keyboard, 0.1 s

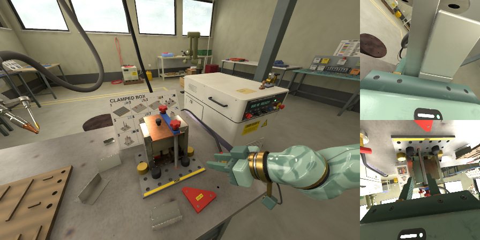R 113 315 264, -59 56 58, -71 -1 -71, 34. L -588 67 369, 11 2 99, 71 -70 -6, 48. Base. Head 9 31. Camera 515, 0 52 85, 100 0 0

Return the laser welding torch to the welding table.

L> x10 B -8 18 -1.2
